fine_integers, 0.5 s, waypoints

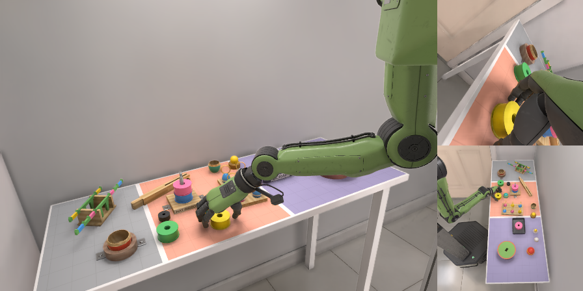R 430 -148 18, 24 -36 -90, 84 55 0, 70, tips 15 4 125, 21 89 126, 4 90 126, -13 90 122. Base. Camera 236 452 498, 27 -88 -38, -96 -27 -6
43010,-14807,1845,13002,24020,-2978,7030,1492,413,12462,2113,8918,12554,374,8967,12552,-1286,9025,12167,0,0,0

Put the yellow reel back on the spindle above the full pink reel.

43031,-14780,1873,12997,24024,-2962,4548,1491,1661,12466,2110,7614,12559,376,7573,12559,-1284,7623,12171,1,0,0
